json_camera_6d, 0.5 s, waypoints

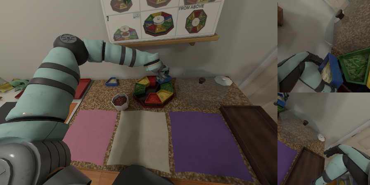R 426 70 264, 11 66 74, 42 -71 57, 81, tips 13 -10 103, 18 89 104, 3 89 105. L 146 -97 579, 5 48 88, -76 59 -28, 64, tips 12 -3 105, 18 -80 106, 4 -79 105. Base. Head 26 36. Camera 1263, -11 -66 -74
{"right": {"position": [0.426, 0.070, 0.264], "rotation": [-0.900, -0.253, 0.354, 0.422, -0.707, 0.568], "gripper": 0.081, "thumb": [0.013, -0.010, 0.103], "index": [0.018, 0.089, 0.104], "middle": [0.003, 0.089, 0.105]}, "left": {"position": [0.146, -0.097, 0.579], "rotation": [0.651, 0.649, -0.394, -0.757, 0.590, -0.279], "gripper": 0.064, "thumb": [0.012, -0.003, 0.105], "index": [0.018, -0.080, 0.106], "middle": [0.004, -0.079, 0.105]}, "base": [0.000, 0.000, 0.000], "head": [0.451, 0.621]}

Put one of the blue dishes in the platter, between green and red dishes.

{"right": {"position": [0.426, 0.070, 0.263], "rotation": [-0.900, -0.253, 0.355, 0.422, -0.708, 0.567], "gripper": 0.081, "thumb": [0.013, -0.010, 0.103], "index": [0.018, 0.089, 0.104], "middle": [0.003, 0.089, 0.105]}, "left": {"position": [0.148, -0.098, 0.581], "rotation": [0.650, 0.649, -0.394, -0.758, 0.589, -0.280], "gripper": 0.050, "thumb": [0.012, -0.016, 0.105], "index": [0.017, -0.074, 0.107], "middle": [0.004, -0.075, 0.105]}, "base": [0.000, 0.000, 0.000], "head": [0.450, 0.621]}
